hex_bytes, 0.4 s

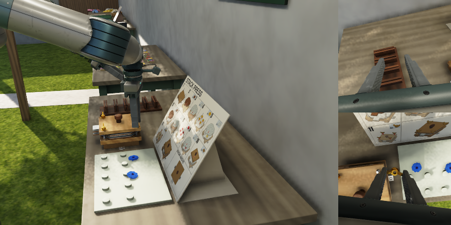R -134 478 1100, 0 100 0, -6 0 -100, 39. L -227 412 1488, 76 64 9, 12 1 -99, 50. Base. Camera 596, -1 37 93, 100 2 0

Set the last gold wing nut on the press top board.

80B6BC7987F27F7652BF98008008008008008009BF800800800
